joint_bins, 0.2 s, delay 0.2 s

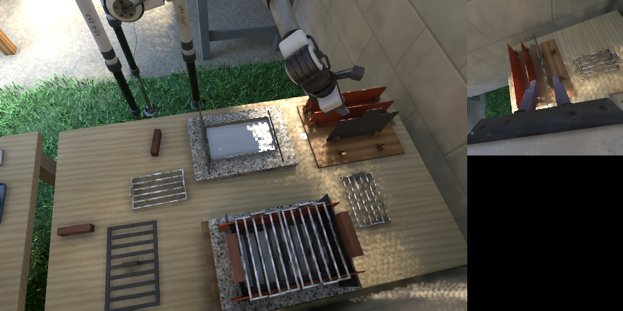R joints -89 104 94 88 119 83 -87, 654 546 205, 6 68 -73, 100 -10 -1, 30. Torso joints 627. Base. Camera 1037 148 824, -42 11 -90, 19 98 3

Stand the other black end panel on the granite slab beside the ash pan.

138 124 131 97 129 121 141 69 128 128 128 128
